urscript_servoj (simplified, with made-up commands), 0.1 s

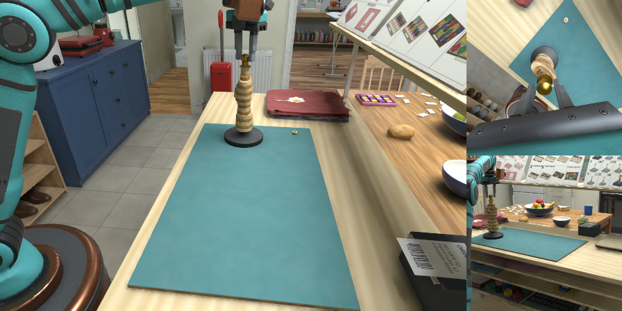R joints -21 20 61 0 99 152, 798 278 284, 0 0 -100, 75 -66 0, 37. Camera 717 -580 461, 5 85 -52, 100 -5 0
servoj([-0.3603, 0.3549, 1.0591, 0.0016, 1.7225, 2.6489])
rq_move(169)

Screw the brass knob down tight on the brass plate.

servoj([-0.3600, 0.3555, 1.0573, 0.0010, 1.7260, 2.1372])
